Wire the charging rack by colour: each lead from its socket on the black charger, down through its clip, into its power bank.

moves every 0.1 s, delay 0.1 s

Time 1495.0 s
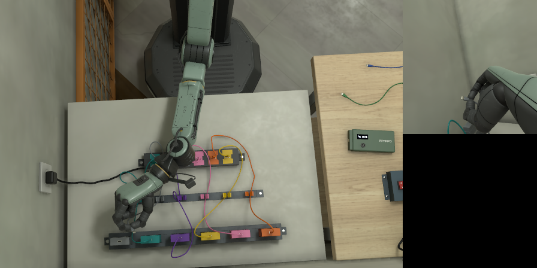C578 R450815246478540411424436491000t522546628i525564630m508554576r486552568e497833385

R495495497509491514500
R495496497508492513500
R496496497507493512500
R497498498506494511500
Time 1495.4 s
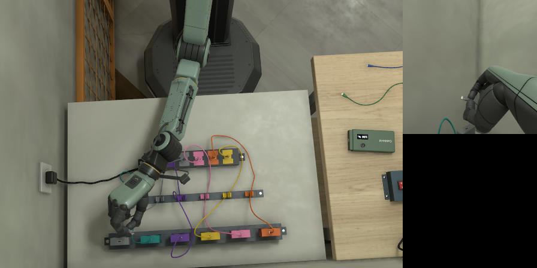C578 R448814245480547414440424473000t522546628i525564630m508554576r486552568e494833385

R497499498506494510500
R497499498506494510500
R498499498506494510500
R498499499505494510500
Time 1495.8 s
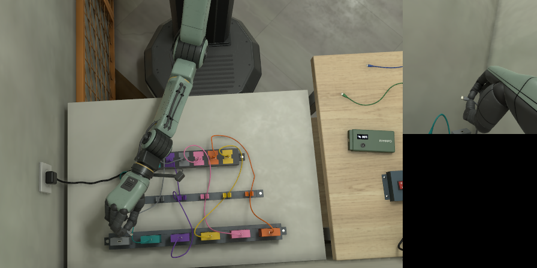C578 R446813244479552417458419460000t522546628i525564630m508554576r486552568e491832385

R499499499504494510500
R499500499504494509500
R499500499504494509500
R500500499504494510500
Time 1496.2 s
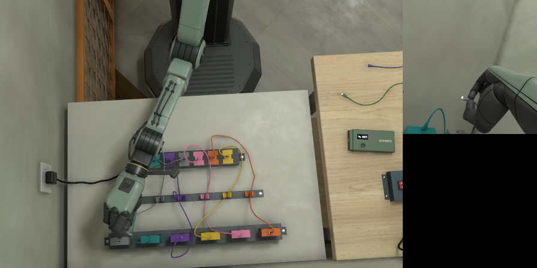C578 R446813243479554418473417452000t522546628i525564630m508554576r486552568e489832384

R500500499503494510500
R500500499502494510500
R500499499501494510500
R499500499501494510500
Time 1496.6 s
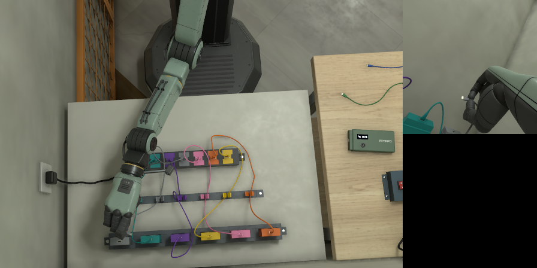C578 R446813243478553418491415448000t522546628i525564630m508554576r486552568e487831384

R499500499501494510500
R499500498501494511500
R498500498501493512500
R498501498501493512500
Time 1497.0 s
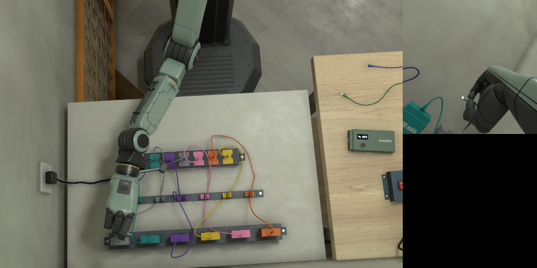C578 R445813242477550417511416446000t522546628i525564630m508554576r486552568e485830383

R498500498500493512500
R497500497500493512500
R497501497500492515500
R497500497501489519500
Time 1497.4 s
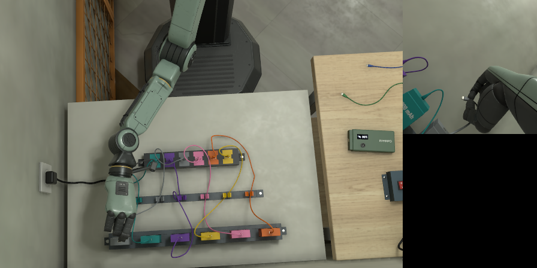C578 R444814241477546414535422449000t522546628i525564630m508554576r486552568e481828381

R497499497501488522500
R497500497502486525500
R497502496503484527500
R496503495503484528500
